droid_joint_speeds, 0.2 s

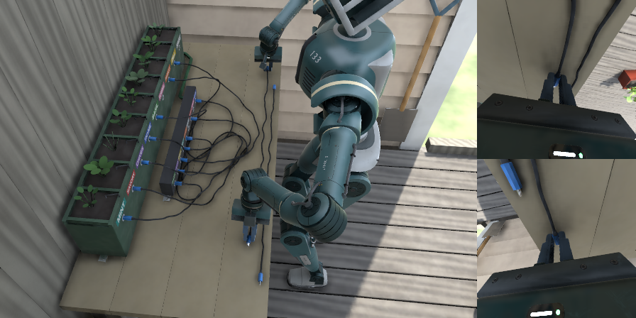R joints 84 86 -124 127 -129 74 -40, 271 -424 853, 1 -31 -95, 100 6 -1, 11. L joints 79 83 -120 130 -132 75 -32, 267 397 851, 3 31 -95, -100 4 -2, 11. Torso joints 448. Base. Camera 214 1028 1961, 8 -64 -76, -99 -12 -1

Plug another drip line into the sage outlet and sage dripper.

[0.18, -0.08, 0.22, -0.06, 0.23, 0.15, -0.73, 1.00, 0.04, -0.42, 0.16, 0.25, -0.03, 0.24, -0.01, 1.00, 0.000, 0.000, 0.000, 0.00]
